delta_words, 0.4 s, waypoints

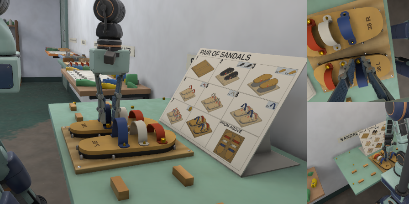R -114 215 709, 0 100 0, -91 0 -42, 21. Base. Camera 283, 1 23 97, 100 -5 0

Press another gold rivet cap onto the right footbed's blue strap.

R left 15 up 66 away 28 ccw 4
